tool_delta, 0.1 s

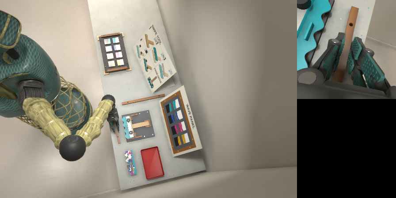R -122 1566 326, 17 80 -58, -96 0 -28, 17. Base. Camera 1601, 7 94 33, 100 -7 0

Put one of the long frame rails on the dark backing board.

R502500496500500500492 B500500500
